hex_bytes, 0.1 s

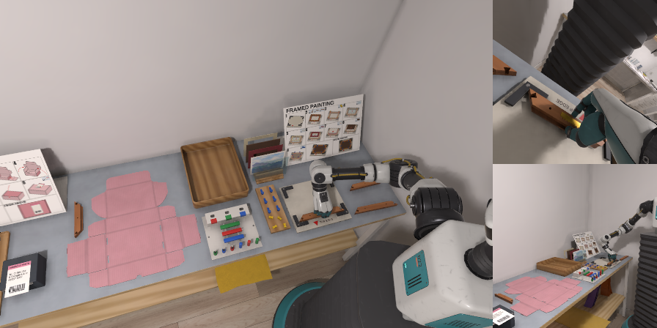R 413 1258 627, 3 100 -3, 27 -4 -96, 10, tips 16 29 124, 16 62 125, 7 45 63, -10 43 56, -22 42 51. Base. Camera 1292, 5 82 57, 100 -6 0

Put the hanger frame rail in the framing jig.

81180180A800800800FFF80080D7F9800800800800800800800800800800800800800800800
